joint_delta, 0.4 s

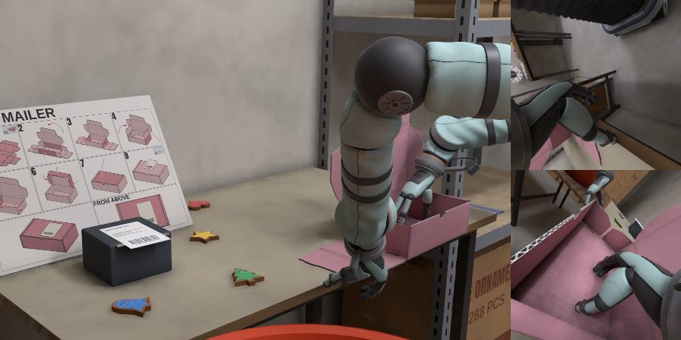R joints 71 34 -68 60 122 -61 -40, 576 -70 14, 0 0 -100, 15 99 1, 60, tips 12 2 104, 18 75 105, 4 74 105. L joints 90 67 -125 104 -39 -1 46, 494 247 -9, 72 2 -70, 35 86 38, 66, tips 12 0 104, 18 -79 106, 3 -79 105. Torso joints 238. Base. Camera -171 1102 471, 70 -67 -25, -69 -73 1

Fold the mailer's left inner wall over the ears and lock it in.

R495491498486498500491501t500500500i500501500m500504501 L497547562506484582465501t500500500i500500500m500500500 T499 B500500500
